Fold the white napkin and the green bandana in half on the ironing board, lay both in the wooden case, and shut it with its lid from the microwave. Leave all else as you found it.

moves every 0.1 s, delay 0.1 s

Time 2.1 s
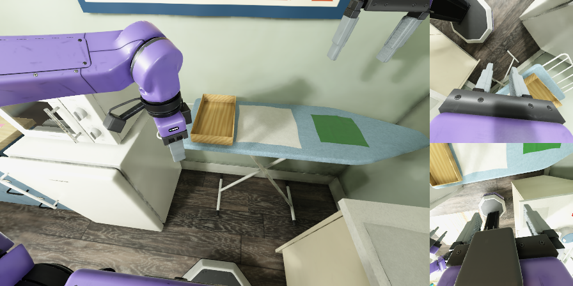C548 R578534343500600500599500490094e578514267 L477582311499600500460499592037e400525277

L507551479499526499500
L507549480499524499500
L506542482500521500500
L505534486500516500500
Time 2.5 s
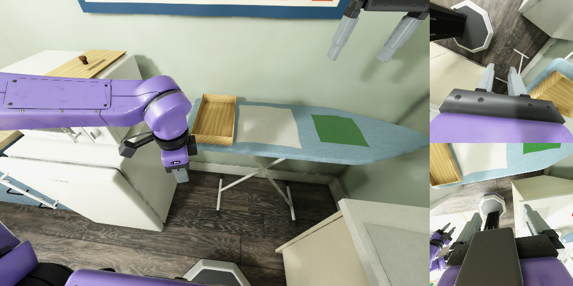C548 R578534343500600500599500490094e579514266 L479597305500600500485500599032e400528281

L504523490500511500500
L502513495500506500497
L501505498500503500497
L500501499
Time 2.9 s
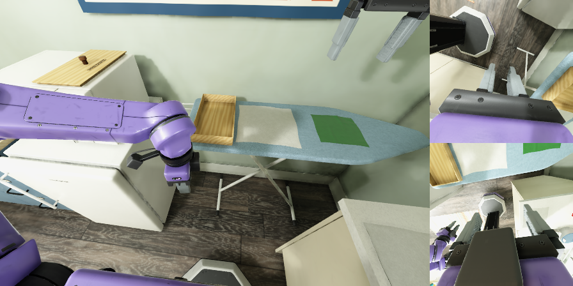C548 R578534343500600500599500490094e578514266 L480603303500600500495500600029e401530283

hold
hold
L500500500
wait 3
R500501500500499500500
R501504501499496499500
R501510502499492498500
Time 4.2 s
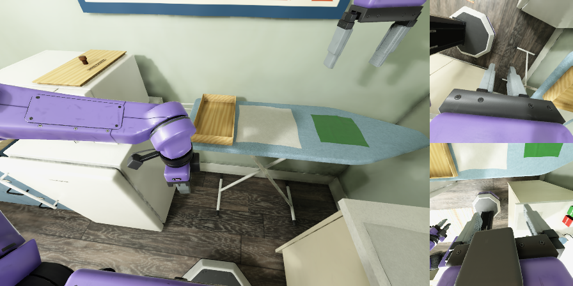C548 R578540344505600498600495508094e580515267 L480603303500600500495500600029e401530283

R497536511498462490500e515507503
R492537513499455489500e517508503
R487538515500448488500e519509503
R480536517502442487500e521511502
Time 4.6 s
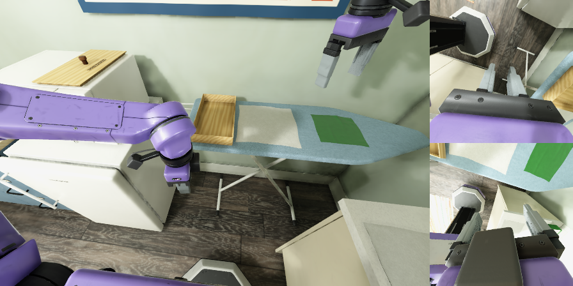C548 R577551348516599501586486548094e585518268 L480603303500600500495500600029e401530283

R472532519505436486500e523512502
R463525522509430484500e526513501
R454515526515425482500e529515499
R448500530523423480500e532517497
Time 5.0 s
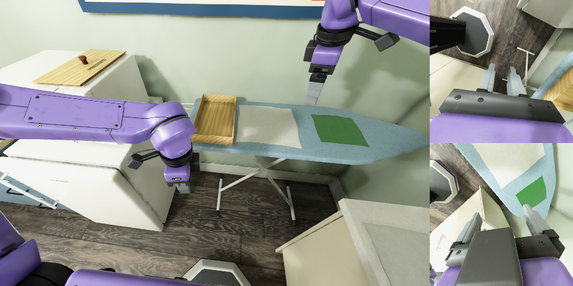C548 R567560354524595522533471590094e592521268 L480603303500600500495500600029e401530283

R447482534532427480500e535520495
R452464537540435481500e537522493
R462447539546446485500
R475433538550456489500
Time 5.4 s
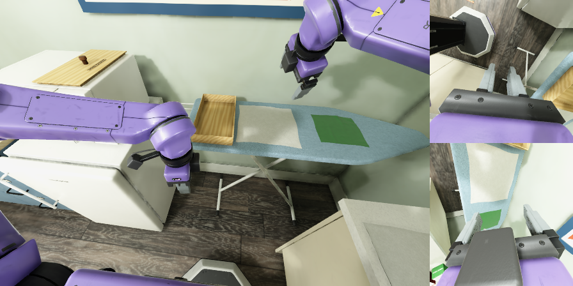C548 R553553365510575566462442572094e602527267 L480603303500600500495500600029e401530283

R487423535551465492500
R497417528552470495500
R504415518551474496500e533527484
R508416505551475496500e532527481
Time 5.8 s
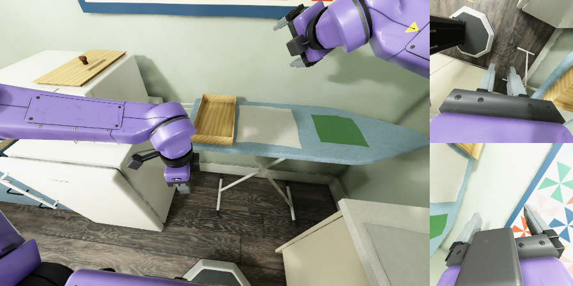C548 R550530375486532594440422517094e612535263 L480603303500600500495500600029e401530283

R509421491550475493500e530527480
R505430477549474488500e528528480
R497442464548473481500e526528481
R483459453548472473500e521526484
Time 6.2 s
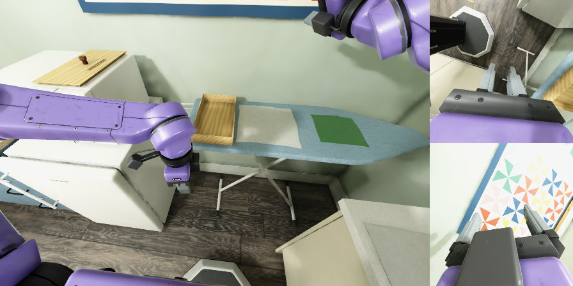C548 R551507370462486591435434463094e621542257 L480603303500600500495500600029e400530283

R467479443549472463500e517524488
R450504435551472452500e512520493
R436528428555472444500
R427554423561471437500
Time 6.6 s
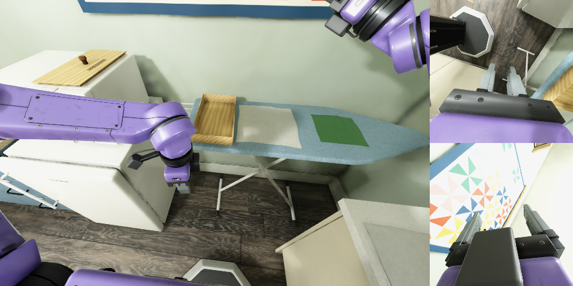C548 R539503352428470563436494424094e625548254 L480603303500600500495500600029e400530283

R425578419565468434500
R431598418570465434500
R444613419571460436500e495505515
R461621424571455440500e494504517
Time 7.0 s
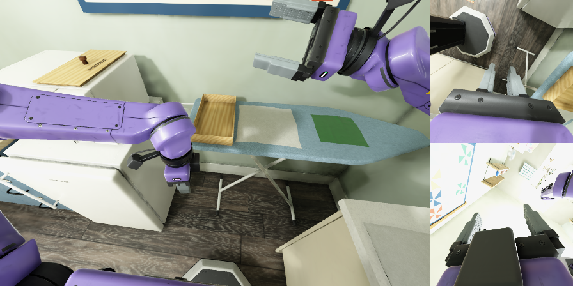C548 R517528328402500522486576437094e625550256 L480603303500600500495500600029e401530283

R481623431569450444500e493504518
R500619441565446449500e492502518
R517612452560443453500e492502517
R529601463554442457500e492503517
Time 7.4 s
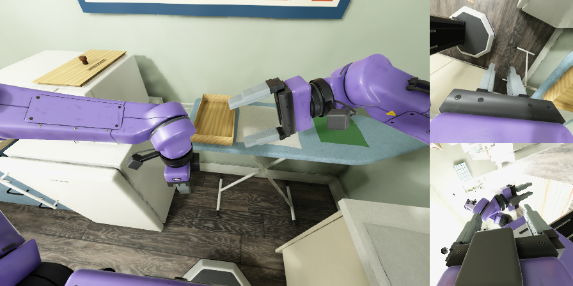C548 R513564308414551490550586511094e623552261 L480603303500600500495500600029e401530283

R538589474547443461500e492503516
R543577484541445464500e492503515
R546564493536448466500e493503513
R545552499531451469500e492501512
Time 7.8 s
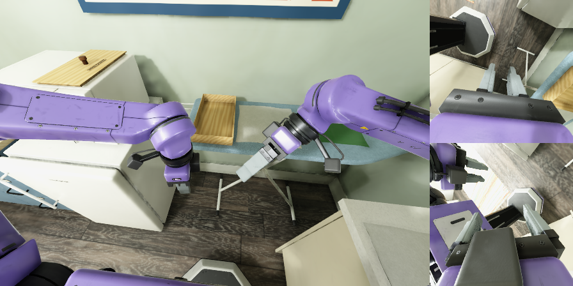C548 R525589301450585483550545574094e622553265 L480603303500600500495500600029e401530283

R543541505526455471500e493501511
R538531508521460474500e494501510
R534523510517465477500e494501509
R528517510514471480500e495501508
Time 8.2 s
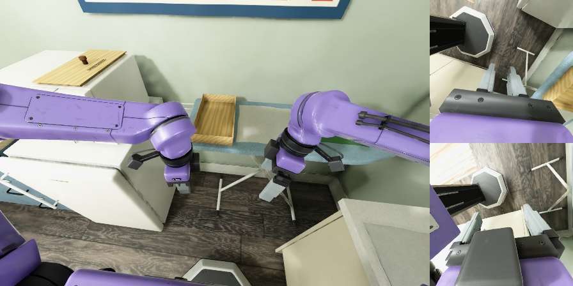C548 R537600303482598491519512597094e620554267 L480603303500600500495500600029e401530283

R523512510511476483500e497501506
R517508508508482487500
R512505506505488491500
hold
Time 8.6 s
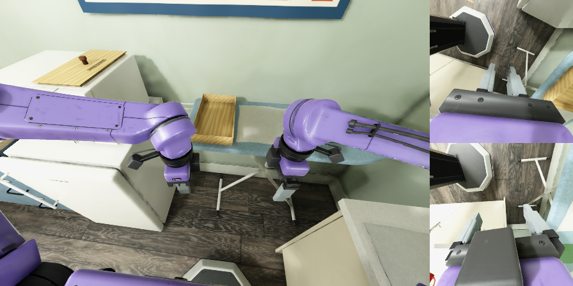C548 R543603305498600499498501600094e619554269 L480603303500600500495500600029e401530283

hold
hold
hold
B501500498
B503500491
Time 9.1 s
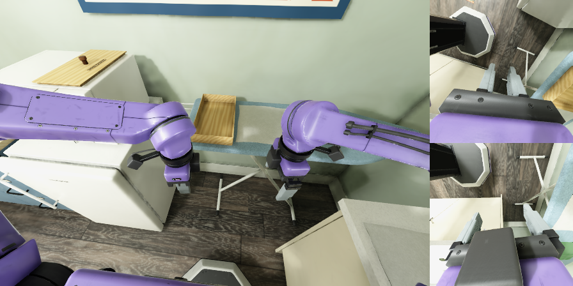C548 R544603306500600500495500600094e619554269 L480603303500600500495500600029e401530283

B508500478
B513500463
L502500501 B519499449
R502501501 B523499437
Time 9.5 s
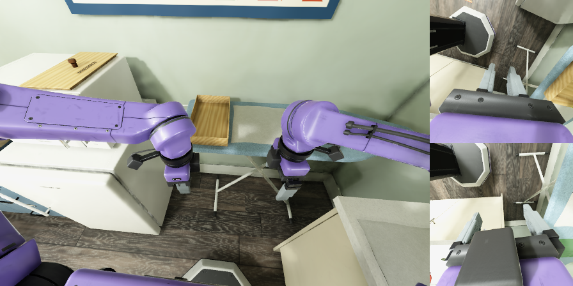C548 R544603306500600500495500600094e620554268 L480603303500600500495500600029e402530287

L502500501 B526498428
B528498423
B530498419
B530498420
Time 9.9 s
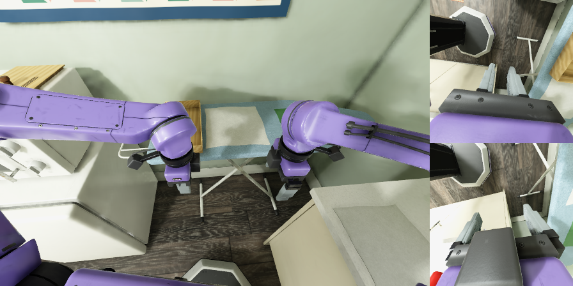C548 R544603306500600500496500600094e621554267 L480603303500600500495500600029e403530287

R501500500 B529498421
B527498426
B524498434
B520499445
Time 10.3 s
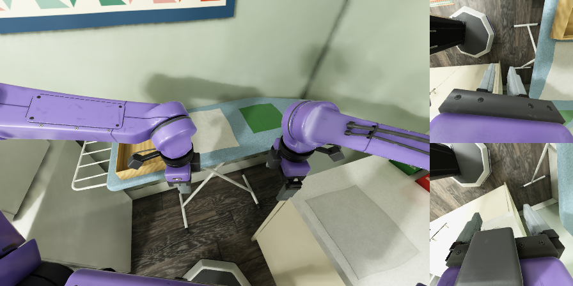C548 R544603306500600500496500600094e620554267 L480603302500600500495500600029e402530286

R499499499 B516499458
B511499471
B506500485
R498499500 L498500499 B505500502
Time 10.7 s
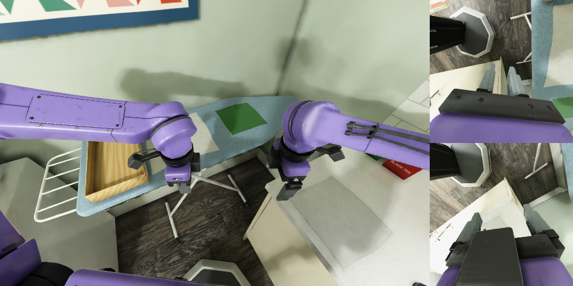C548 R544603306500600500496500600094e619554268 L480603302500600500495500600029e401530283

B511500520
B520500537
R498501503500499500500 B529501552
B536502565
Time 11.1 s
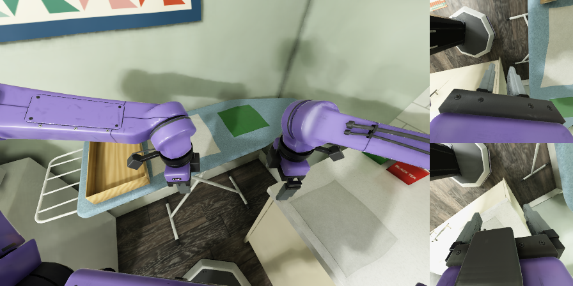C548 R544603306500600500496500600094e618554274 L480603303500600500495500600029e399530284

L499501502 B542503574
R498500501 L498500500 B544503577
B544503577
B542503573
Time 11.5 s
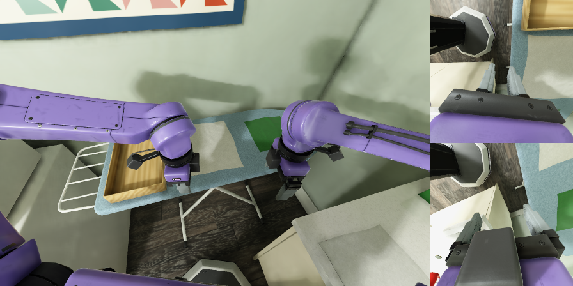C548 R543603306500600500495500600094e617554275 L480603303500600500495500600029e399530282

B538502566
R500500499 B532502554
B524501541
R501499497 L501499497 B514500524
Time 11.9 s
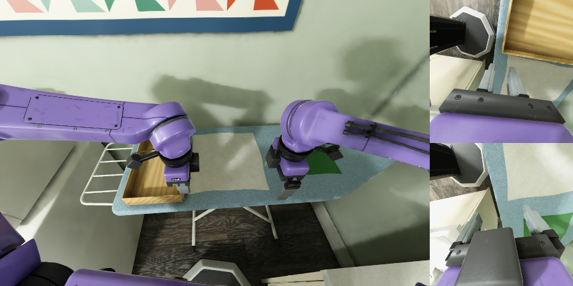C548 R543603306500600500495500600094e618554271 L480603302500600500495500600029e400530282

hold
R502499496 L502499497
R502499497
hold
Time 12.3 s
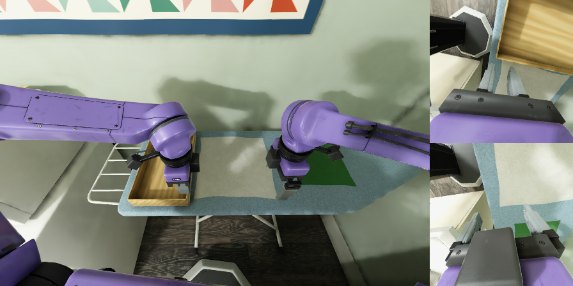C548 R543603306500600500495500600094e619554269 L480603303500600500495500600029e400530283

hold
hold
hold
hold
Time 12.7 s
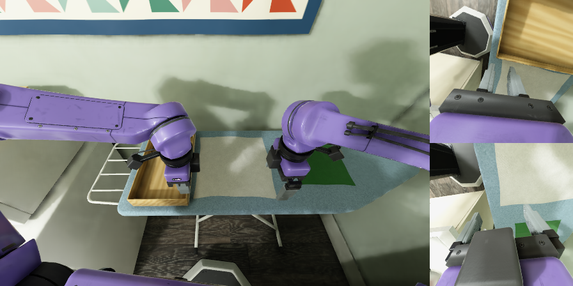C548 R544603306500600500495500600094e619554269 L480603302500600500495500600029e401530283

R501503500500500500492 L502503501
R503506500500501500472 L503506503500501500500
R506512500500502500500 L505512505500502500500
R509518500500503500474 L508517507500503500500
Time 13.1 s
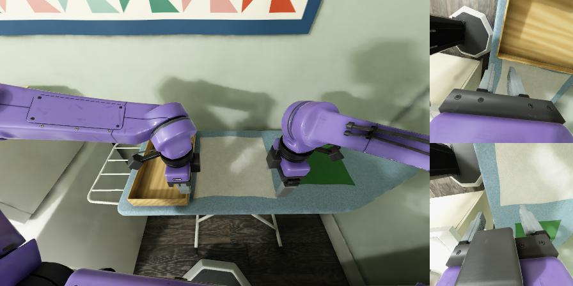C548 R544604306500600500495500600066e620555269 L481604303500600500495500600029e402530284

R511525500500504500500 L511524509500504500500
R512531501500505500490 L513531511500505500500
R511538501 L511539510
R509543501500504500500e507523497 L508543508500503500500
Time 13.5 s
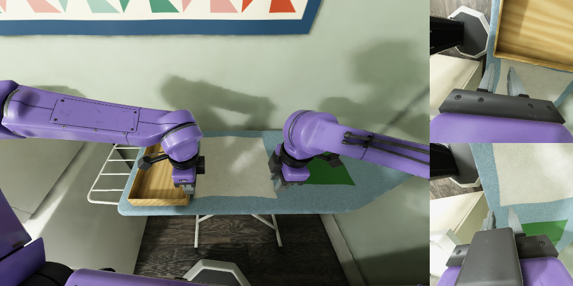C548 R547611306500600500499500600030e622559267 L484611306499600500499500600029e406532290

R506540500 L505540505
R503533499 L503532502
R501521499 L501521500
hold
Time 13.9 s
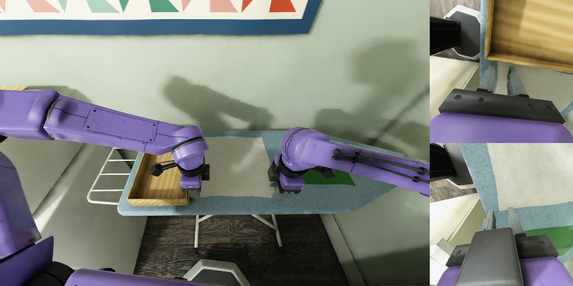C548 R549623306500600500502500600030e623565267 L485623307499600500501501600029e410535294

hold
hold
hold
L500501501
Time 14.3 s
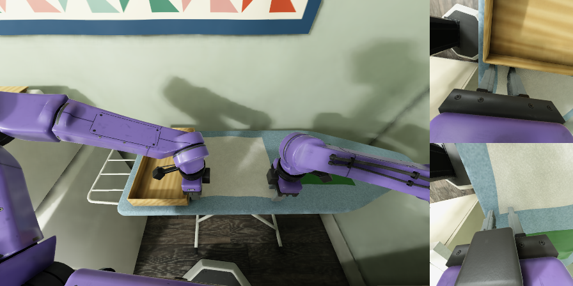C548 R549625306500600500502500600030e623565267 L485625307500600500501500600029e410535295

R500504500500501500500 L502504502500501499500
R499508500500502500500 L504508504500503499500
R499512500500503500500 L506512506
R498514500500503500500 L506514507500504500500
R499514500 L505514505
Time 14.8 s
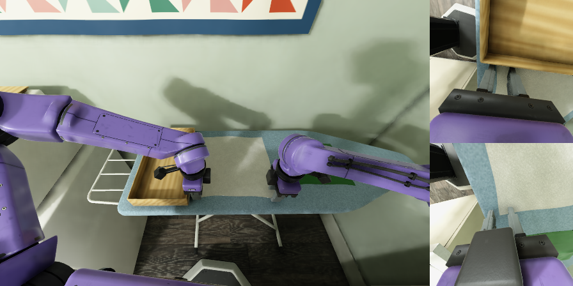C548 R549627306500600500504500600030e623566267 L486627308500600500504500600029e412537297

R499512500 L503512503
R500509500 L501509501
R500506500 L501506500
R500505499 L500506500
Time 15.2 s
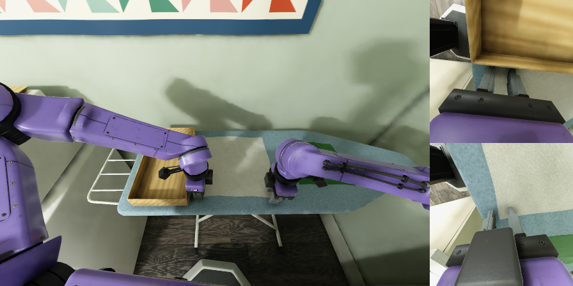C548 R549630306500600500505500600030e623567268 L487630310500600500505500600029e413538298

R500504500 L500504500
R500503502499500500500 L500503502
R500503504499500500492 L501503504500500500490
R500503506 L501502506500500500490
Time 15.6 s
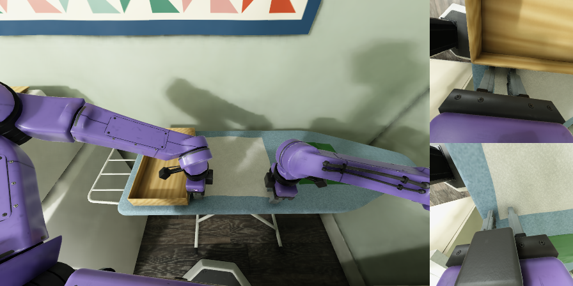C548 R549630307500600501505499600029e623567268 L487630310500600500506500600027e413538299

R500503506499500500490 L501502507500500500492
R500502507 L501502508
R500503507499500500494 L500502508500500499494
R500503507 L500502508
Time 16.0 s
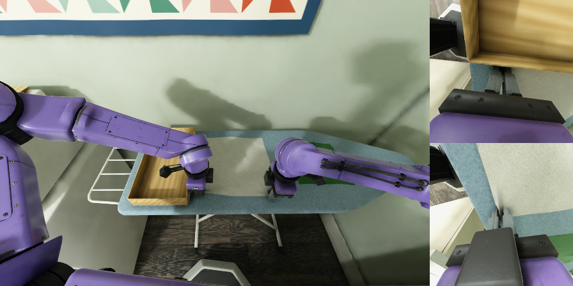C548 R549630308500600501505499600004e622567269 L488630312500600500505500600004e414538299

R500502506499500500495 L500503507
R501503506 L500503506500500500500
R501502505
L500502504
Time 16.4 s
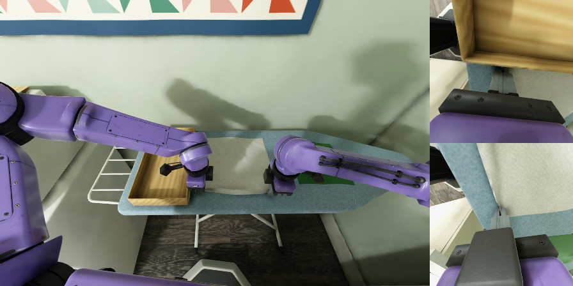C548 R549630310501600500505500600002e622567270 L488630313500600500505500600004e414538299

R500501503 L500500503
R500496503 L500496503
R500492503 L500491503
R500485504 L500485503500500500495
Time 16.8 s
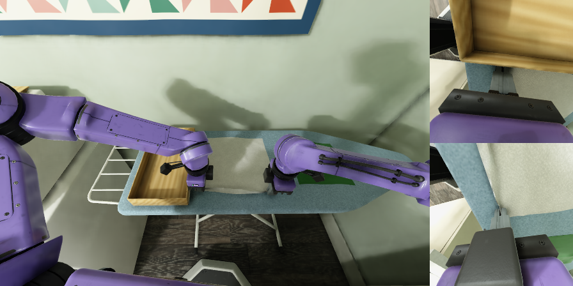C548 R549630310500600500505500600002e621566270 L488630313500600500505500600003e413538298

R500480504 L500480504
R500479504 L500479504
R501481505 L500481505
L500487504
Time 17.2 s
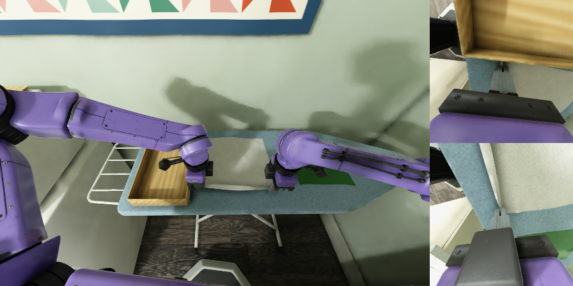C548 R549624311500600500505500600002e621563270 L488624314500600500505500600002e412536297

R500493502
hold
hold
R500500500
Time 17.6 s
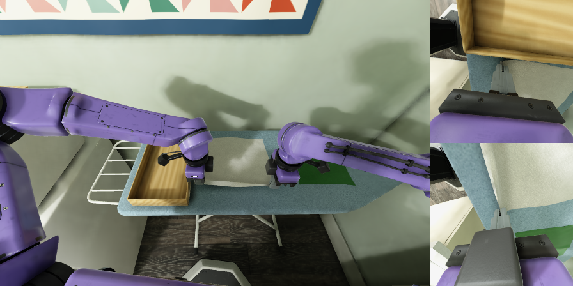C548 R549622312500600500505500600002e621562270 L488622315500600500505500600002e412536296

hold
R500499501 L500499501
R500493504 L500493504
R500484509500499500500 L500484509500499500500
R500471519501498501500 L500471518500498500500
R501461529 L501462528
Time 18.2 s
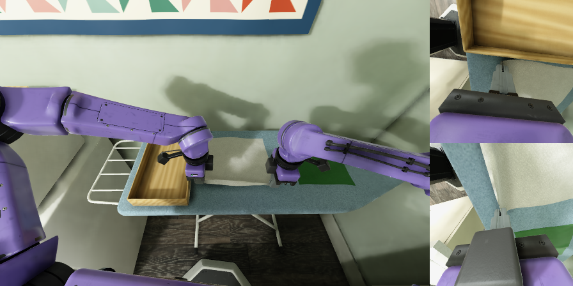C548 R549620313500600500505500600002e620560270 L488619317500600500505500600002e412535295

R501460543501497501500e484485515 L501461541500498500500
R501466555e478489523 L501468552500498500500
R501477564e473495529 L501478562
R501487569e469499532 L501488567
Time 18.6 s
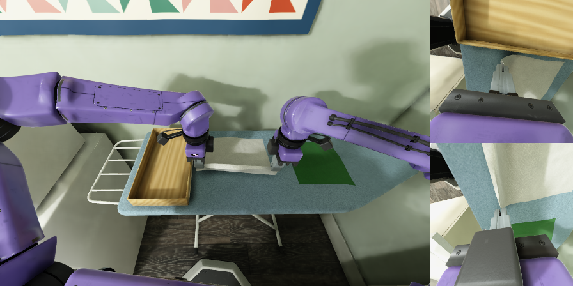C548 R549608326499600500502500600002e615556276 L488608329500600500503500600002e415533296

R501496570e467505533 L501497568
R501503569 L501503566
R501511564 L501511561
R501519558 L501518556
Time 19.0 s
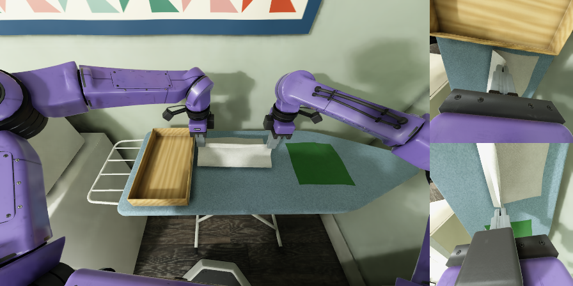C548 R549607346499600499502501600002e604558285 L488607348500600499502501600002e423536301

R501526549 L501526548
R501532541 L501532540
R501535533e479523516 L501535531
R501538526e482525514 L500537525
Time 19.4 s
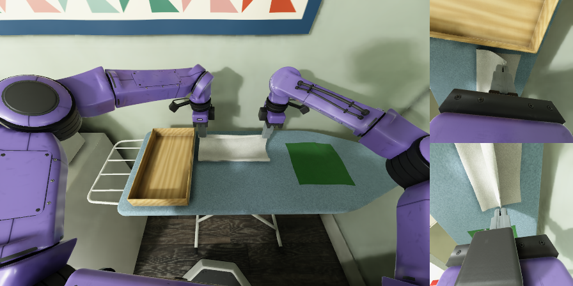C548 R550614361499600500502500600002e596562292 L489614363500600499502501600002e430544306

R501538522 L500538521
R500537519501500499519 L500537518501500500519
R501529515 L500529514
R500518510500500500514 L500517509500500500511
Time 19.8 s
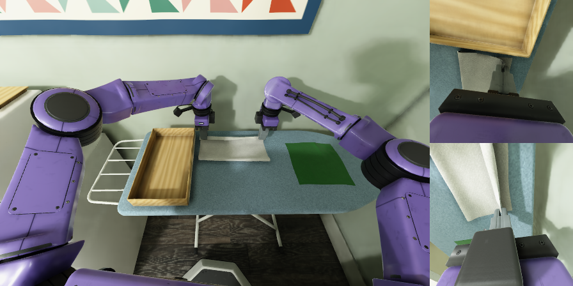C548 R550624368499600500502500600021e591569295 L489625369500600500502500600021e434551309

R500502505 L500501505
R500488502 L500488502
R500478500501500500500 L500478501
R500475500 L500474500
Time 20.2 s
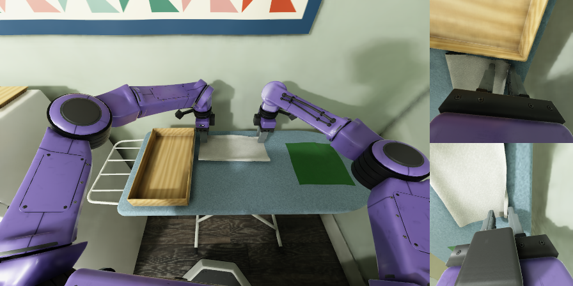C548 R550626370499600500502500600030e589568296 L489626371500600500502500600030e435551309

R500480499 L500480499
hold
hold
hold
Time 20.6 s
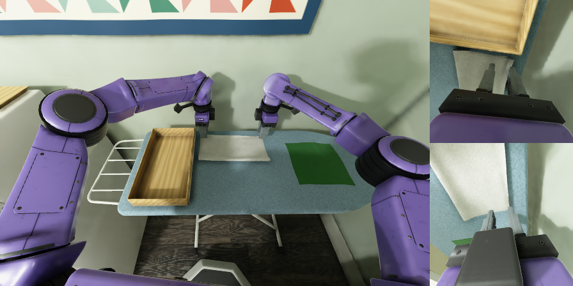C548 R550620370500600501502499600030e589566295 L489620371500600500502500600030e435549309

hold
R504500497500499500500 L507500495500498500500
R509500492500497500500 L515500488500497500500
R517501485500494500500e523505491 L528501476500494500500
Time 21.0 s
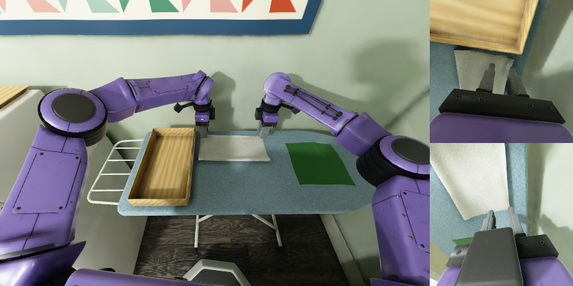C548 R551620369500600501501499600030e591566295 L490620370500600500501500600030e436549309

R524502479500491500500 L540502466500492500500
R530503473499489500500 L550502457500489500500
R534504469499488500500 L557503451500488500500
R535504467499488500500 L559504448500487500500
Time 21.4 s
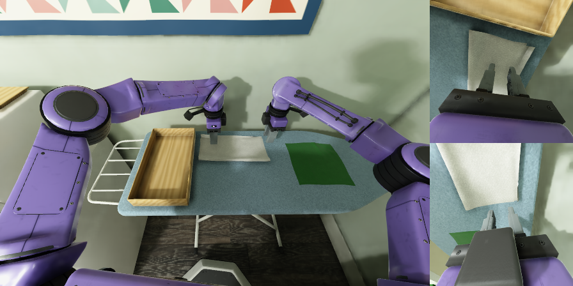C548 R558621362500600500491500600030e601567290 L503621359500600500491500600030e439547308

R536504467499487500500 L561504447500487500500
R536504467500487500500 L561504447500487500500
R536503467499487500500e535507468 L561503447500487500500
R535503468499488500500 L559504449500488500500
